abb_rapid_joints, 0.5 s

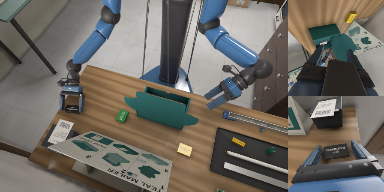R joints 24 11 59 64 -37 98, 617 -325 822, 82 22 -53, 26 -97 0, 94. L joints 48 -8 110 54 -102 52, 404 311 969, 54 -59 -60, 81 17 56, 77. Torso joints 773. Base. Camera 829 223 1680, -43 -23 -88, -38 92 -5
T_ROB_R: MoveAbsJ [24.2,10.7,58.5,64.1,-36.6,97.9], vmax, fine, tool0;
T_ROB_R: g_MoveTo 93.8;
T_ROB_L: MoveAbsJ [48.1,-7.9,110.0,54.3,-101.7,51.8], vmax, fine, tool0;
T_ROB_L: g_MoveTo 76.9;
Set_torso [773.1];
Set_base [0.0,0.0,0.0];

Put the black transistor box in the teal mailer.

T_ROB_R: MoveAbsJ [24.2,10.7,58.7,63.9,-36.6,98.1], vmax, fine, tool0;
T_ROB_R: g_MoveTo 53.8;
